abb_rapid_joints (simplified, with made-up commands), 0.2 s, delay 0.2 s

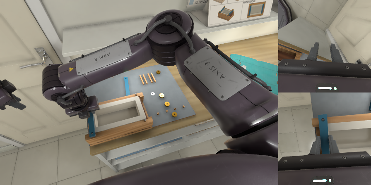R joints 97 -9 -109 83 -71 -6 1, 459 114 123, 26 0 -97, 2 -100 0, 21. L joints 109 63 -111 95 -77 3 63, 528 361 200, 17 0 -99, 85 51 14, 32. Torso joints 819. Base. Head -16 54. Camera 127 -17 660, 56 -17 -81, -28 -96 0
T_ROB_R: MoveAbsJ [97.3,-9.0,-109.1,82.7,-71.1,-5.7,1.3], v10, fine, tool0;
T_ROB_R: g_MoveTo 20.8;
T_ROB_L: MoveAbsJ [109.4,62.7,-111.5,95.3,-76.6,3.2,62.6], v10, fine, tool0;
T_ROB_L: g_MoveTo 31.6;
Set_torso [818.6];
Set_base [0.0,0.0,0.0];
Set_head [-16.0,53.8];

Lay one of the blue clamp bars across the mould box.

T_ROB_R: MoveAbsJ [96.2,-9.4,-109.9,82.0,-70.3,-6.4,1.0], v30, fine, tool0;
T_ROB_R: g_MoveTo 0.5;
